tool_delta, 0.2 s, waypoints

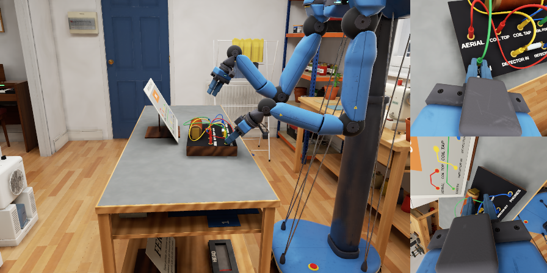R 38 266 1553, -48 88 -1, 74 41 53, 24. L 109 424 1264, -63 72 28, 39 -1 92, 11. Base. Camera 493, 0 31 95, 100 -1 0

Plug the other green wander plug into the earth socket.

R500499502500500500500 L492500506500496500490 B500500500
